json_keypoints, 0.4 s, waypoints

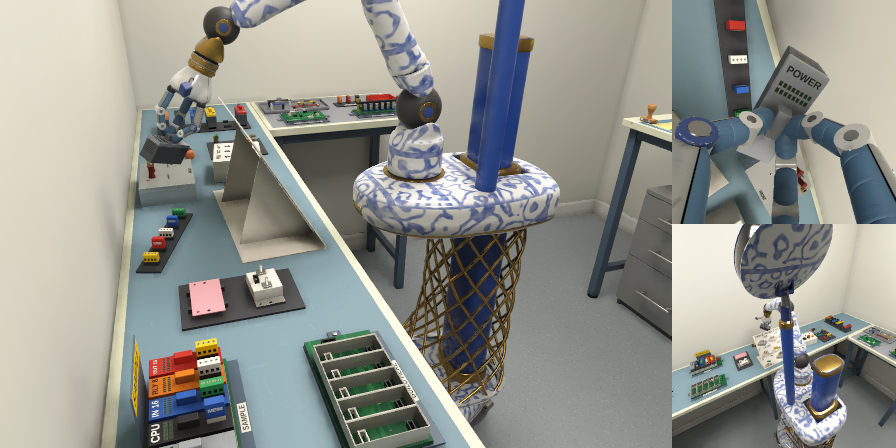R 649 5 248, 52 0 -86, 62 -70 37, 5, tips 0 -17 146, 5 5 144, -5 5 145. Base. Camera 623 1155 578, -26 -85 -45, -96 29 0
{"arm": {"points": [587.0, 5.2, 350.5, 641.5, 13.7, 243.2, 656.6, -3.4, 252.4], "thumb": [0.0, -16.8, 145.7], "index": [5.3, 4.9, 143.9], "middle": [-4.7, 4.8, 145.3]}, "base": [0.0, 0.0, 0.000]}

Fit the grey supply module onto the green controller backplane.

{"arm": {"points": [587.2, 4.7, 350.8, 634.4, 21.5, 239.1, 664.2, -12.2, 257.1], "thumb": [0.0, 11.0, 128.4], "index": [-22.5, -13.0, 117.9], "middle": [24.9, -15.1, 116.1]}, "base": [-5.1, 85.7, 0.001]}
